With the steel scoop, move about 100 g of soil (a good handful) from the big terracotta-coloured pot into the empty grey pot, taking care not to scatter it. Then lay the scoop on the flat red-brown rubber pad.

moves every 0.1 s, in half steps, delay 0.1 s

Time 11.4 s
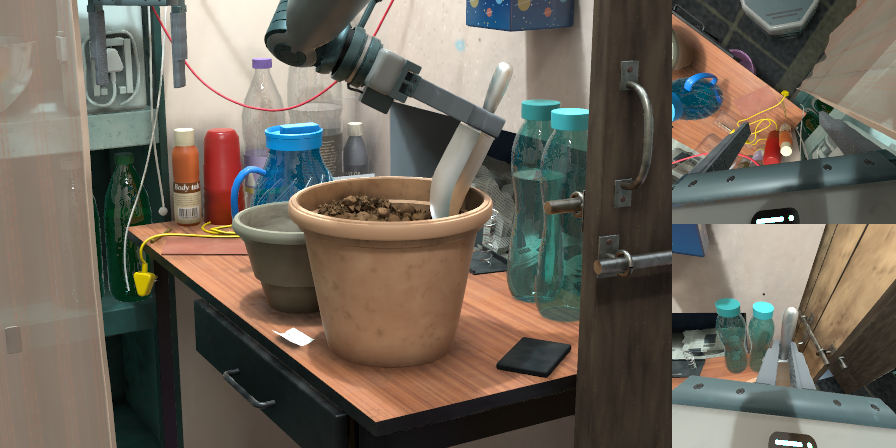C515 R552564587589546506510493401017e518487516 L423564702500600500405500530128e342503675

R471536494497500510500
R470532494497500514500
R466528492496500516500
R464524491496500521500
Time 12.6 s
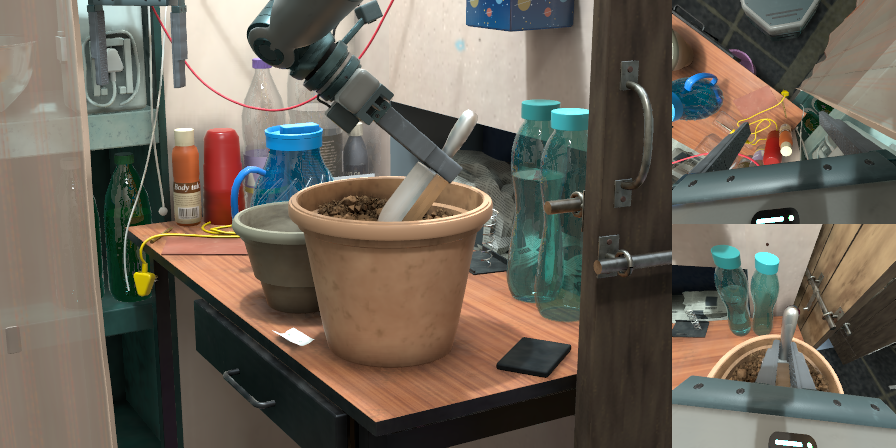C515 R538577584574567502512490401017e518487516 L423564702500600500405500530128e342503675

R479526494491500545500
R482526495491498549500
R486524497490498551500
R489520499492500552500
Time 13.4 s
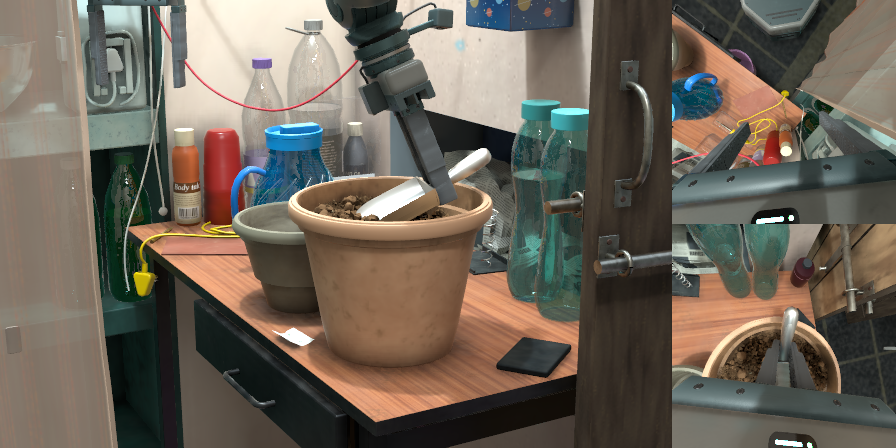C515 R536585583534594492518486403017e518480513 L423564702500600500405500530128e342504675

R498496504492500547500
R499492502493500546500
R497486501493500546500
R496480500491500545500
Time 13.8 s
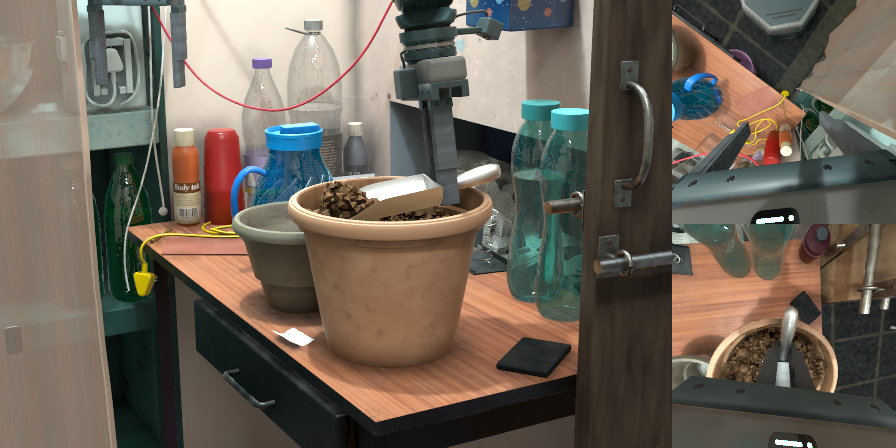C515 R536585583507599487522486403017e518483515 L423564702500600500405500530128e342503675

R496474500492500543500
R494472499491500540500
R492470498492500538500
R490470497492500534500
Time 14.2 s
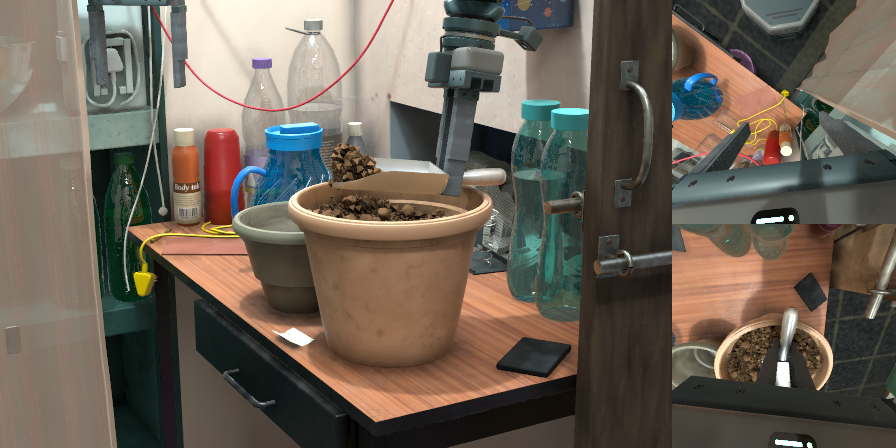C515 R536582583482597482525487404017e519488520 L423564702500600500405500530128e342503675

R490476497494500526500
R492482498495500518500
R494488499
hold
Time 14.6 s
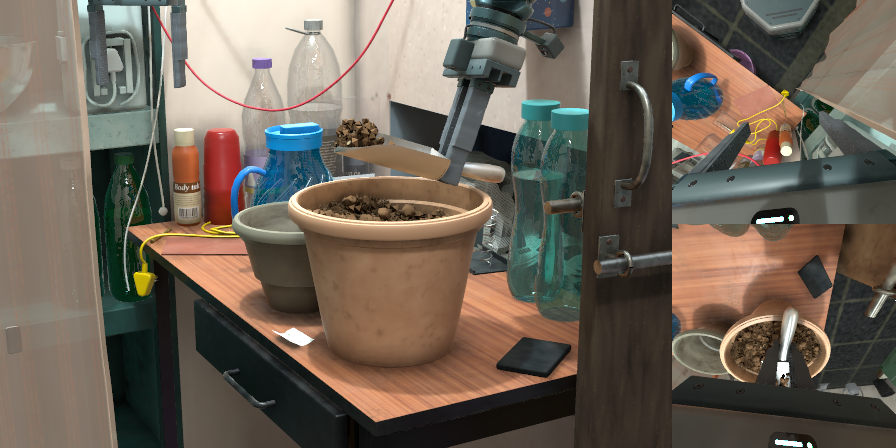C515 R535578583466591478527487405017e520493525 L423564702500600500405500530128e342503675

hold
R496496498499500502500
hold
hold
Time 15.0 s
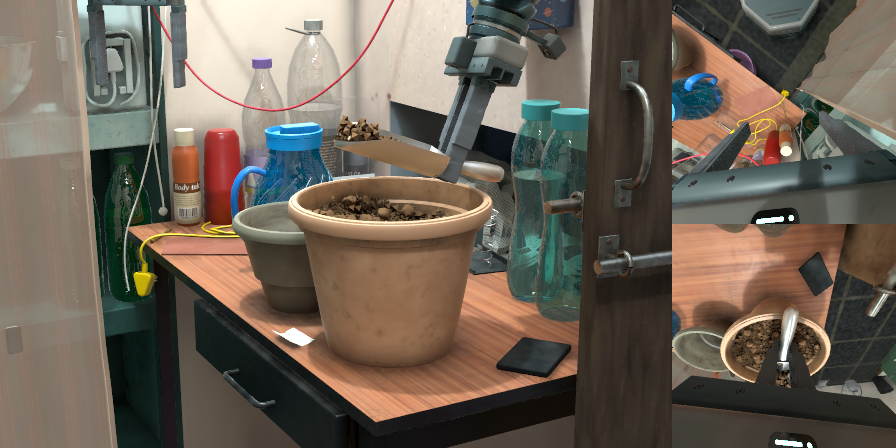C515 R535578583464591478528487405017e520493525 L423564702500600500405500530128e342503675

hold
hold
hold
hold
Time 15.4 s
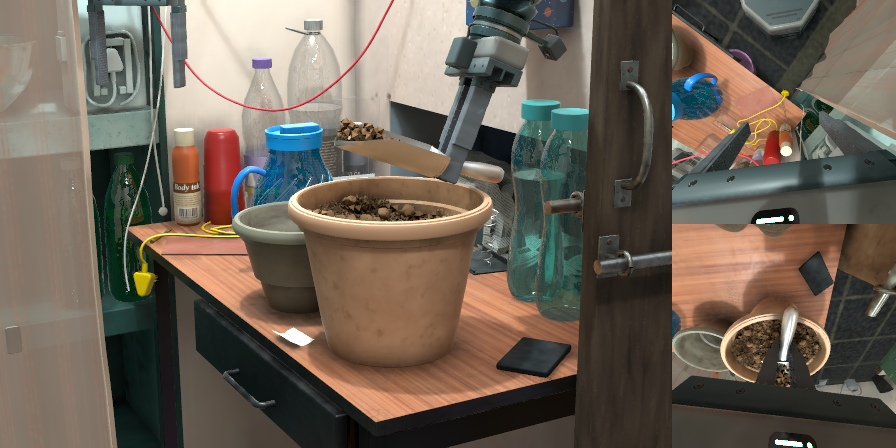C515 R535578583464591477528487405017e520493526 L423564702500600500405500530128e342503675

hold
hold
hold
hold
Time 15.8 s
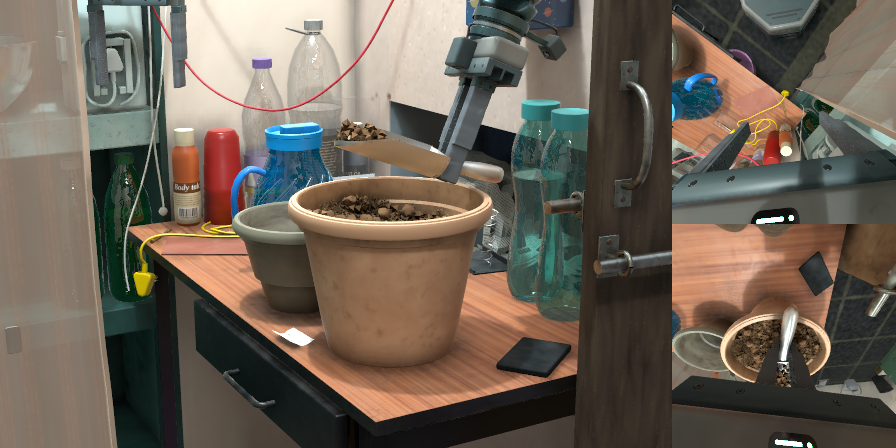C515 R535578583464591477528487405017e520493526 L423564702500600500405500530128e342503675

hold
hold
hold
hold
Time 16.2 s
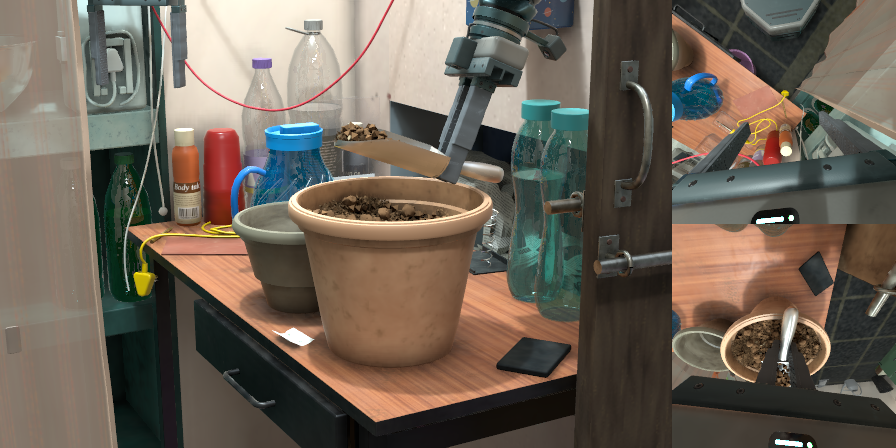C515 R535578583464591477528487405017e520493526 L423564702500600500405500530128e342503675

hold
hold
R500496500500504500500
R501496503501508498500
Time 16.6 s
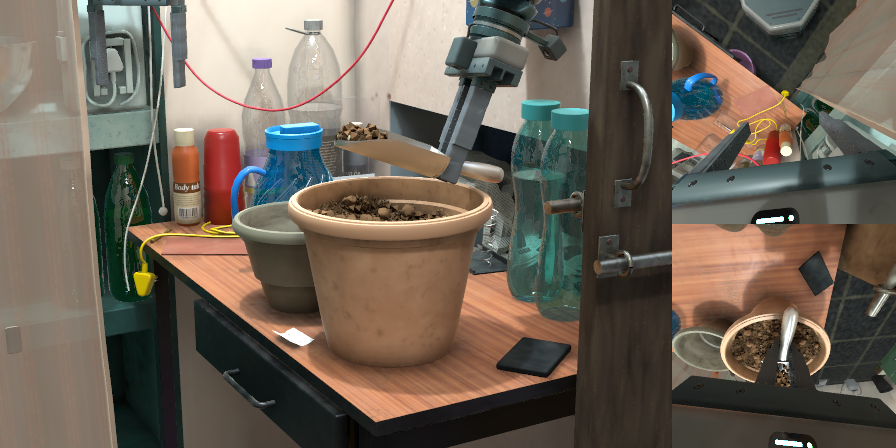C515 R535578583464590477528487405017e520493526 L423564702500600500405500530128e342503675

R504496509501516494500
R506498514500522491500
R505498521502530487500
R505498525501534485500
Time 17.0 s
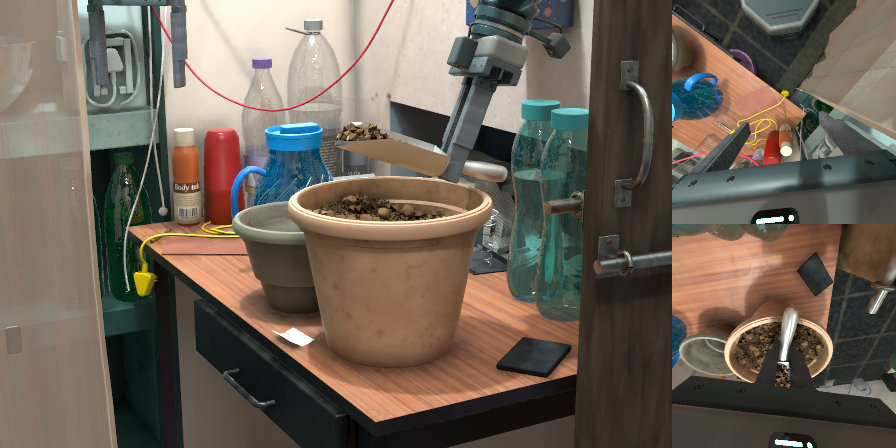C515 R536578585465592480520487403017e520493525 L423564702500600500405500530128e342503675

R499496529500538487500
R488496532501536489500
R475496537502534492500
R463496537501530494500
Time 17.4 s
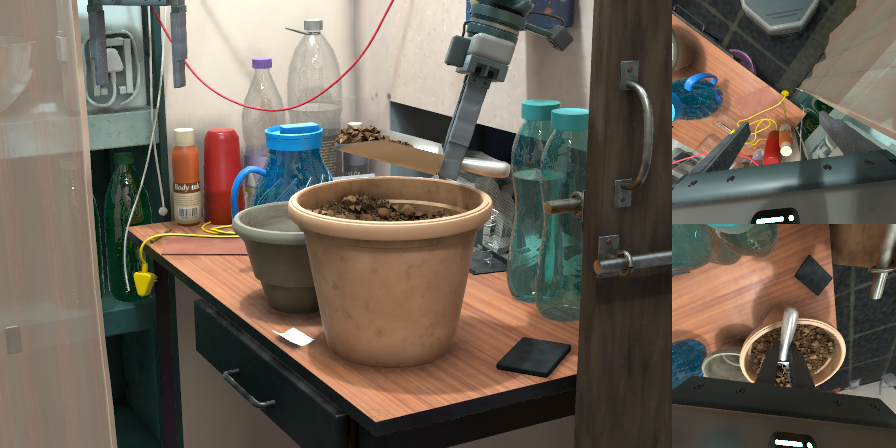C515 R536578590469594488498486401017e520492524 L423564702500600500405500530128e342503675

R452496541499528497500
R446496544500524500500
R443498550500518500500e503512521
R442498552500514500500
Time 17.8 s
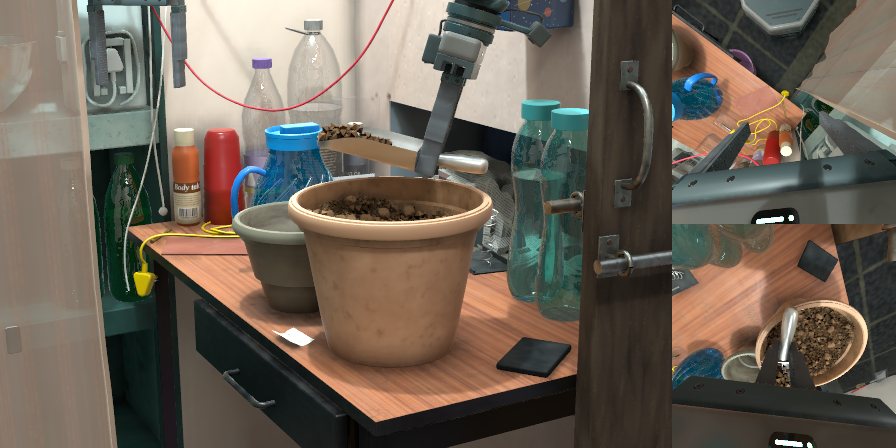C515 R529578597470595493480486403017e520492524 L423564702500600500405500530128e342503675

R444498552501512498500
R446500553504508497500
R453500548508506493500
R463500542513504488500
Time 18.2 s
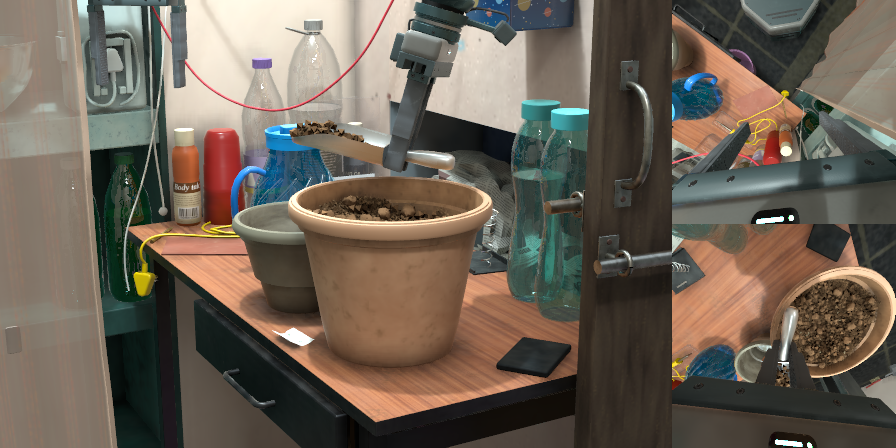C515 R520579606472596495473487405017e520494528 L423564702500600500405500530128e342504675

R477496533518502482500
R487496525523500478500
R495494518528498472500
R498492513530498468500
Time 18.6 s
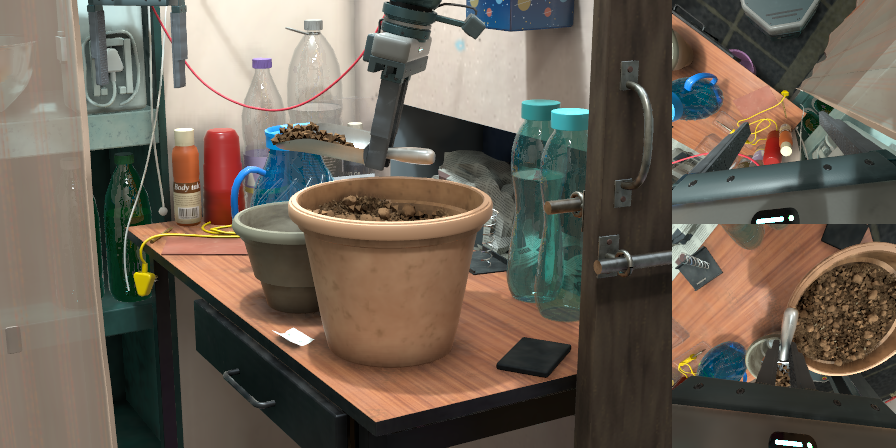C515 R516579612481598504470498405017e520493526 L423564702500600500405500530128e342504675

R500490509531498466500
R498490508532498467500
R496490507532496469500
R495490506532496469500
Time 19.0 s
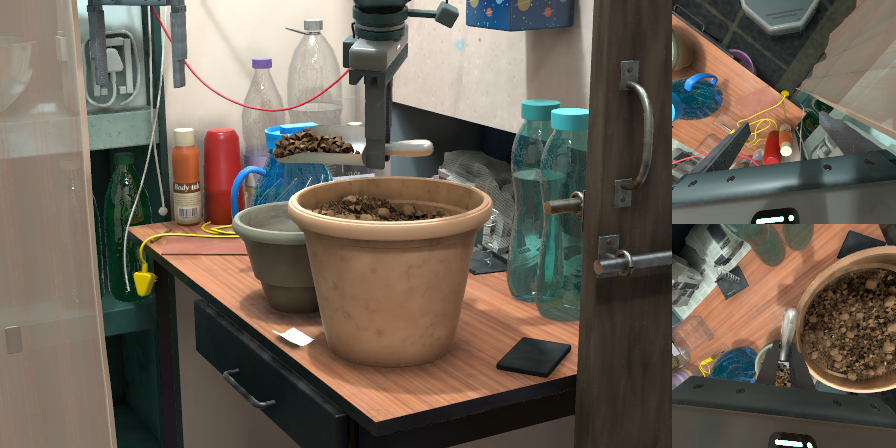C515 R516579614501598522473521406017e519486519 L423564702500600500405500530128e342504675

R493490505531496466500
R491490504531498466500
R490488506532496467500
R491486504532494469500
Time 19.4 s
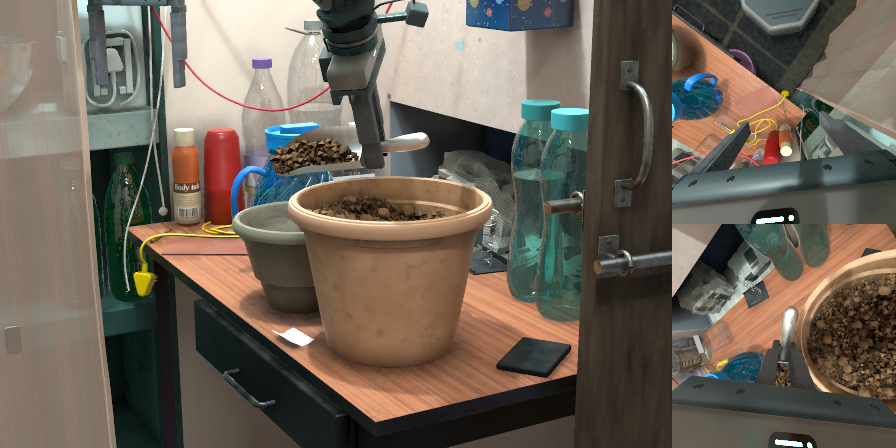C515 R516578616520590539481543411017e518481514 L423564702500600500405500530128e342504675

R490484506532490469500
R491482509532486469500
R492478512531482471500
R494476512531480471500
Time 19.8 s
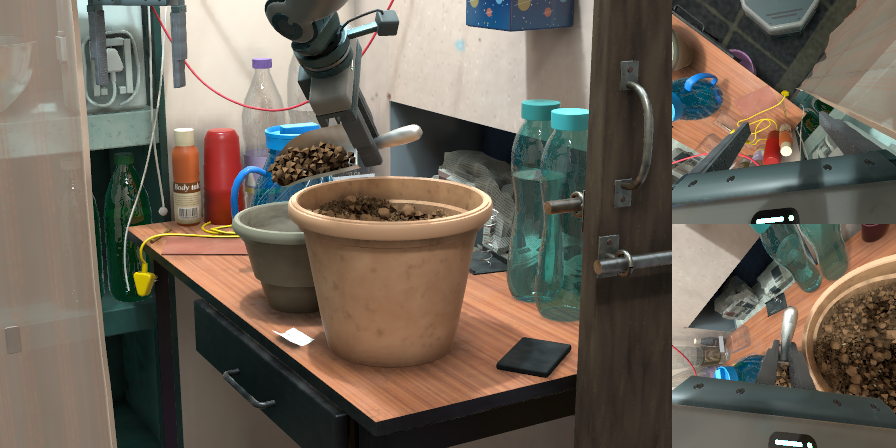C515 R515576617534576556495561421017e517480511 L423564702500600500405500530128e342504675

R493474510531480471500
R492474512531480471500
R490474511531478471500
R488474510531478471500
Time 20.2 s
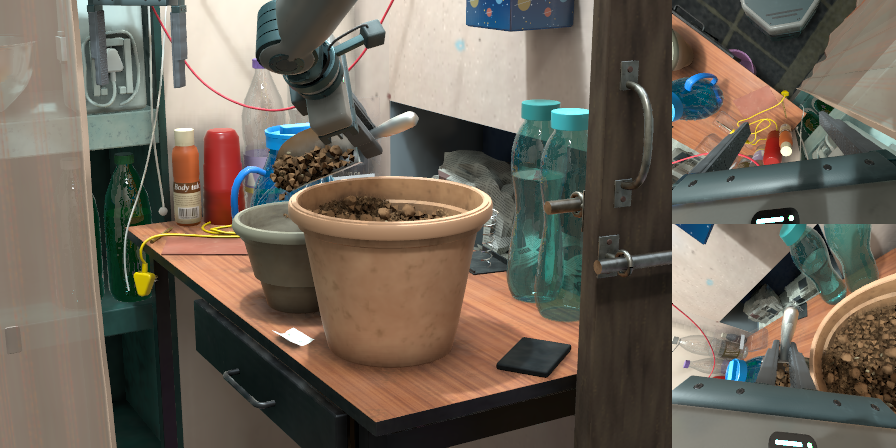C515 R515573619538558572515573433017e517480510 L423564702500600500405500530128e342504675

R487474507531478471500
R486474506531480471500
R486474506529480470500
R483474503529478470500
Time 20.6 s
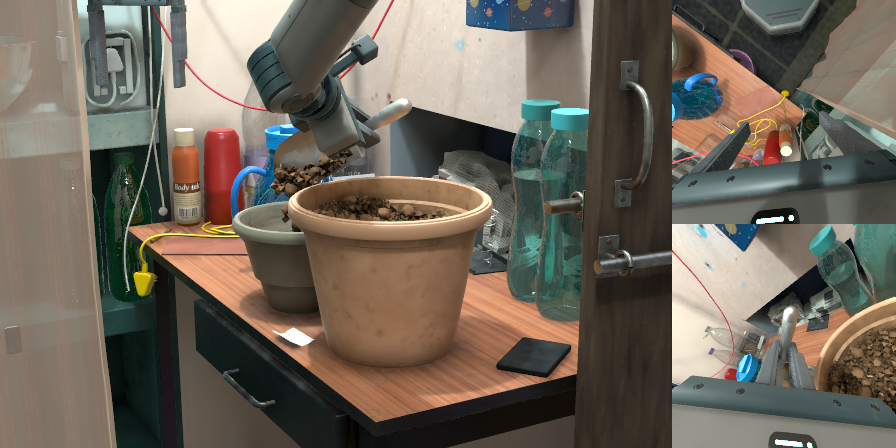C515 R513569620537538585536579450017e517483511 L423564702500600500405500530128e342504675

R483474503529478470500
R482478500530480472500
R482480500526482475500
R485484499523484478500
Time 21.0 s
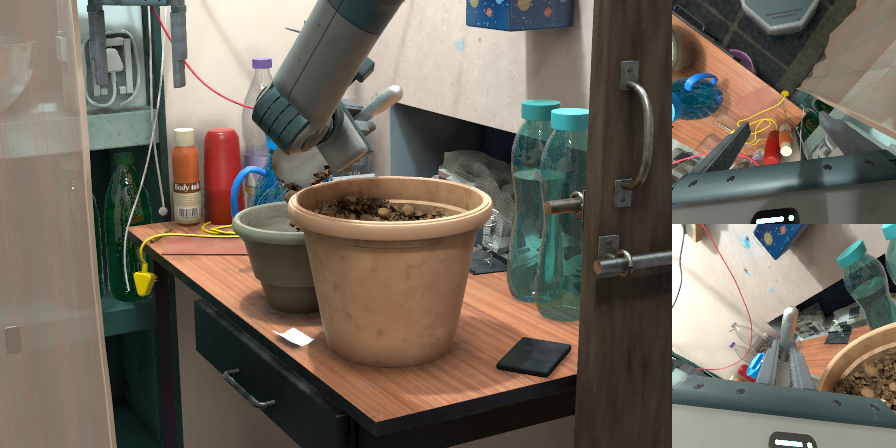C515 R511565621530516594555578469017e517487512 L423564702500600500405500530128e342504675

R487488498515488483500
R492490498510492489500
R494492499505496494500
hold
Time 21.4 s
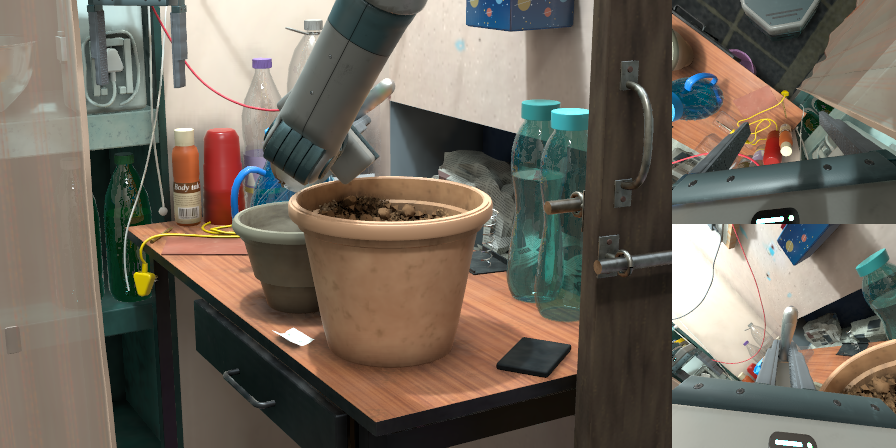C515 R509563621523503597565574482017e518491514 L423564702500600500405500530128e342504675

hold
hold
hold
hold
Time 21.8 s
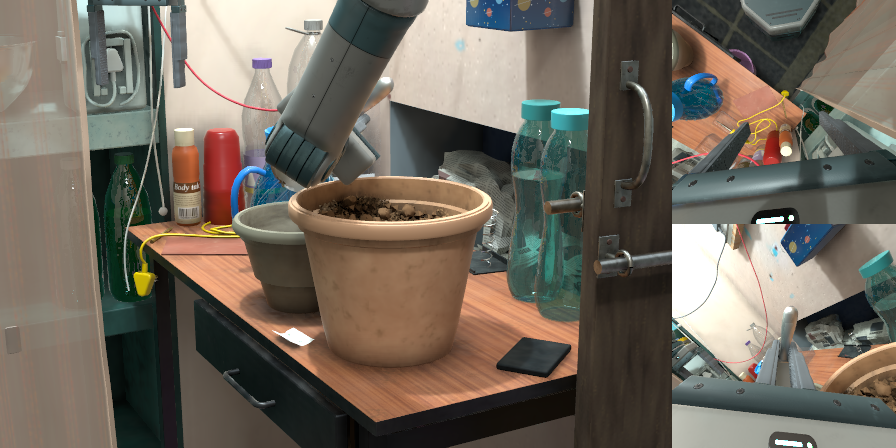C515 R509563621523502597566574483017e518491514 L423564702500600500405500530128e342504675

R491498513496500503500
R481498533490502506500
R466498563480502512500
R451498587472500519500
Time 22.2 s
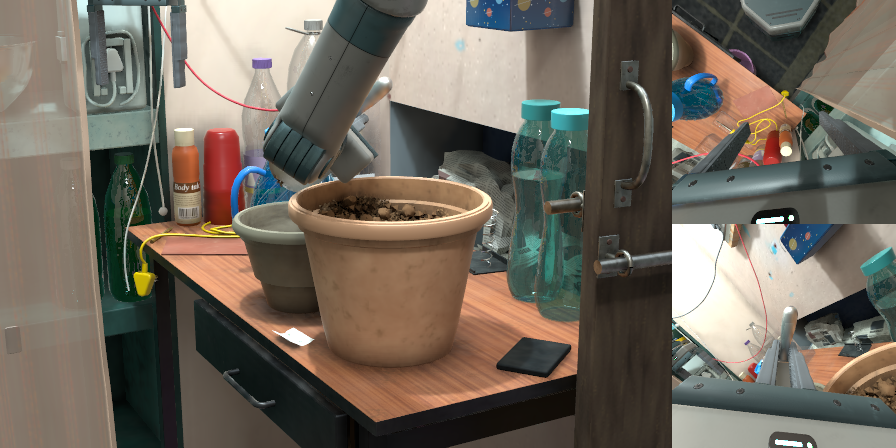C515 R508563623523504597565574481017e518492514 L423564702500600500405500530128e342504675

R439498599468498524500
R431496600465498525500
R427494595465498525500
R424492592468496524500
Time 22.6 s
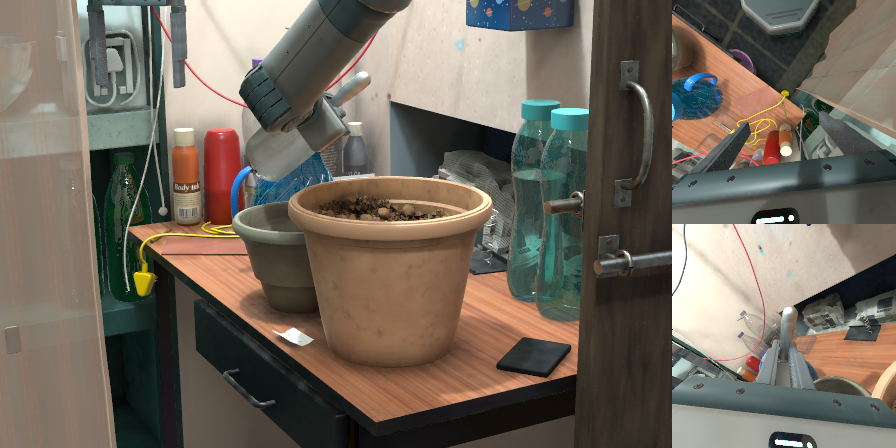C515 R500564639522524594555577467017e518494518 L423564702500600500405500530128e342504675

R422492588468496524500e505540579
R417494588468498524500e506540599
R410498589466498523500
R404506588462500521500
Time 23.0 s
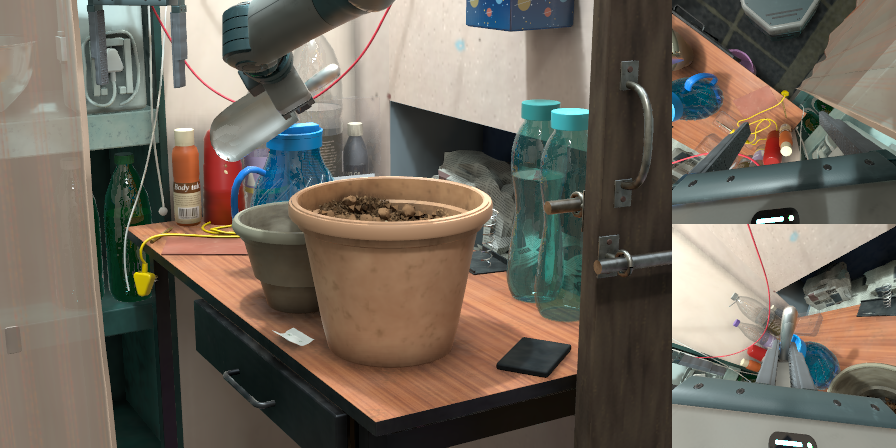C515 R487563655517545588545576453017e519501530 L423564702500600500405500530128e342504675

R402516587461500520500
R404528583459502519500
R412542576459506519500
R420558569460510518500
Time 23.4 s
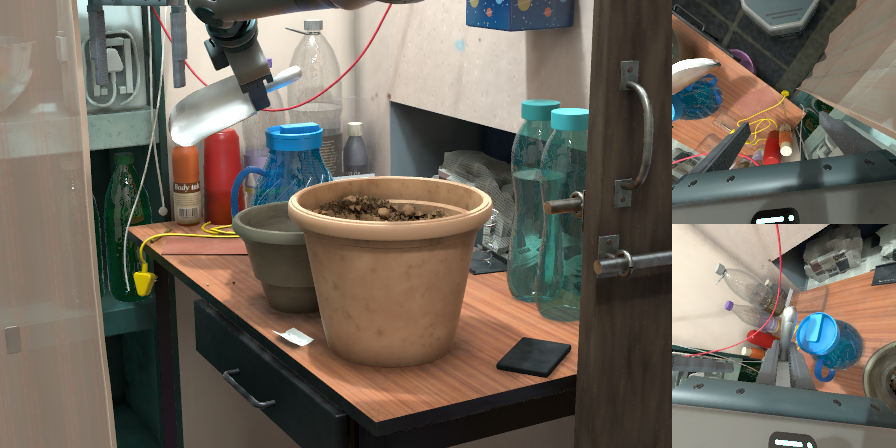C515 R471566671510565575536568436017e518508555 L423564702500600500405500530128e342504675

R433572560461512516500
R446586553459514515500
R461598545459516515500
R475608537461518514500e439532602
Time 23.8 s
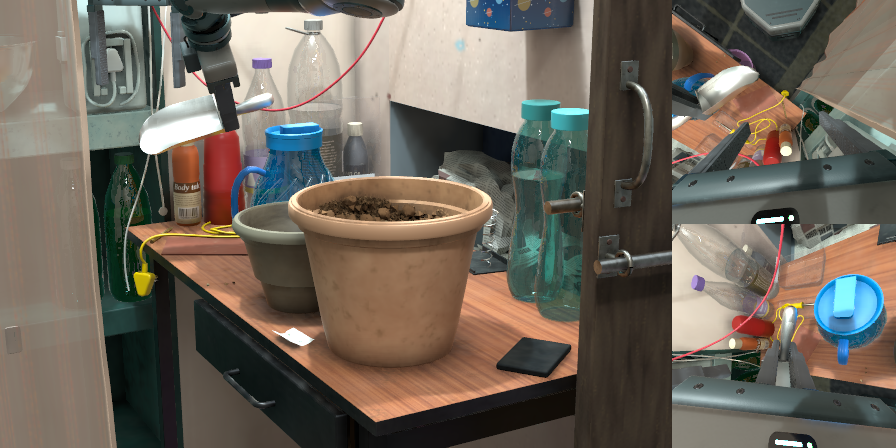C515 R460578682507582557526553419017e510514580 L423564702500600500405500530128e342504675

R485616529462520512500
R496622521462522512500
R503626515462522512500
R511626510465522511500
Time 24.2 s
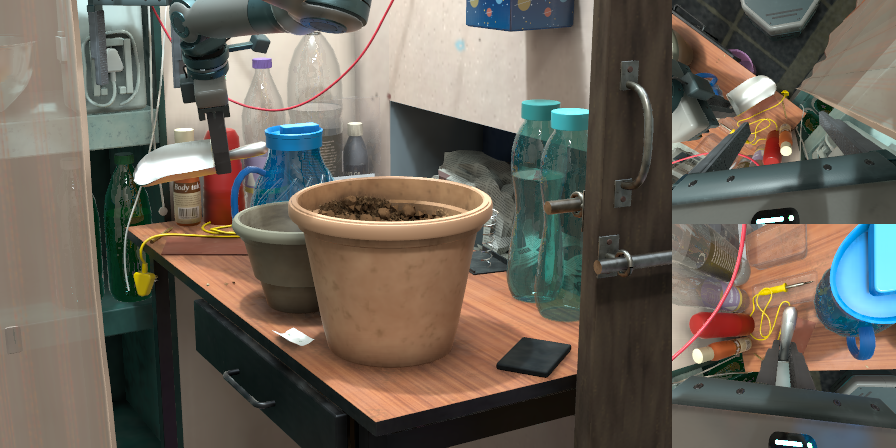C515 R457598688505594535512534407017e500520595 L423564702500600500405500530128e342503675

R515620505470520511500
R514606503476516508500
R513584502484512505500
R508560502490506502500
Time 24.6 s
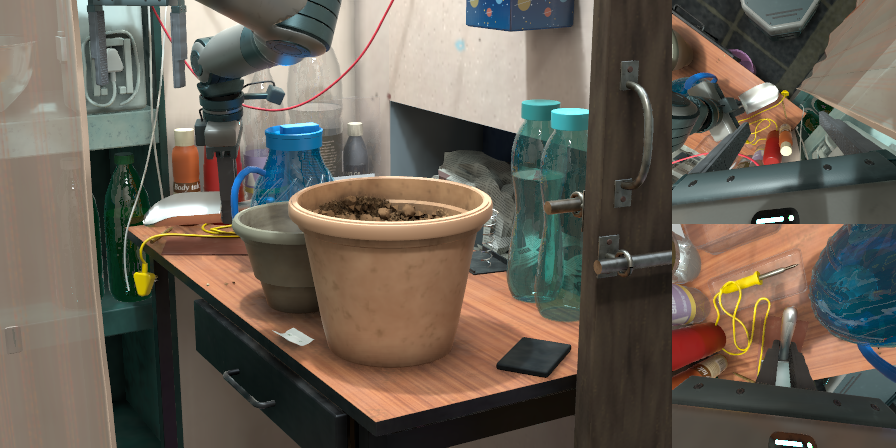C515 R459620690502599515499515401017e489528604 L423564702500600500405500530128e342503675

R505540503
R504524502
R499514502
R500506500
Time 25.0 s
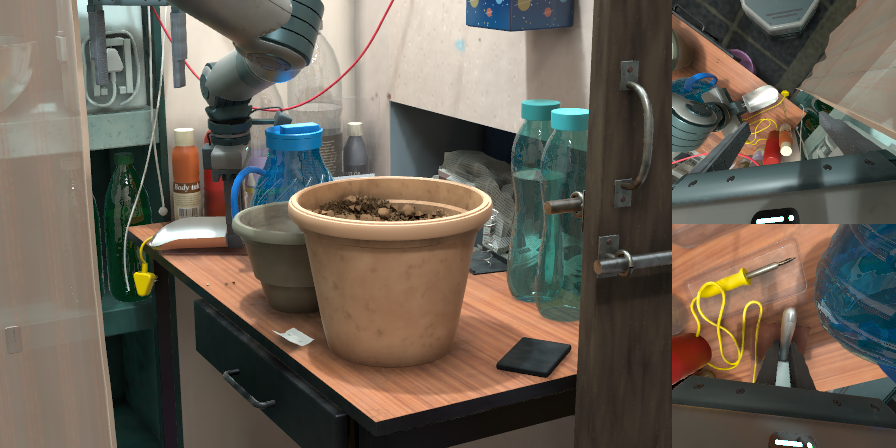C515 R461629690501599510496510401017e484532607 L423564702500600500405500530128e342503675

hold
hold
R498498499
hold
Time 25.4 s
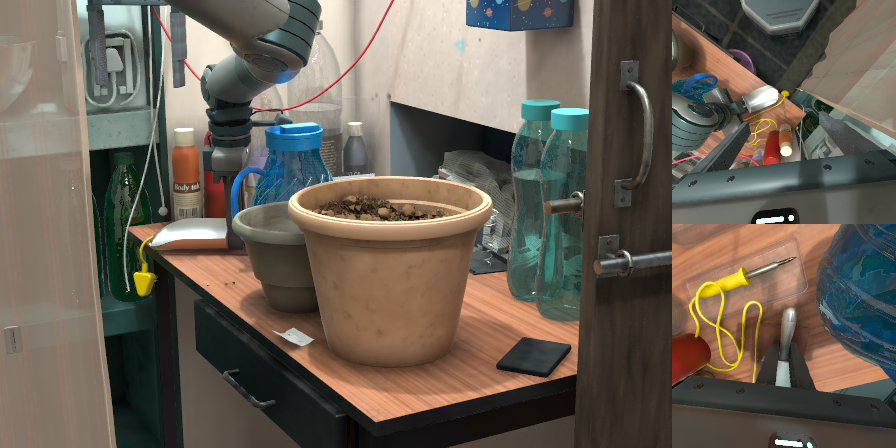C515 R461629691501599510496510401017e483532607 L423564702500600500405500530128e342503675

hold
hold
R498496499
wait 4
R496498498500500500515
